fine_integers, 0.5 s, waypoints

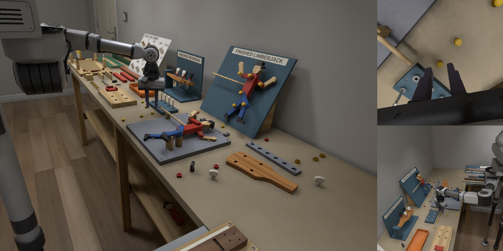R 676 174 47, 0 0 -100, -79 61 0, 26. Base. Camera 122 -712 440, 60 68 -43, 77 -64 5
67580,17386,4744,-13892,28122,-12,2644,0,0,0

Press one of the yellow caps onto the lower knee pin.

67573,17231,3182,-13902,28081,21,2644,6,-5,0
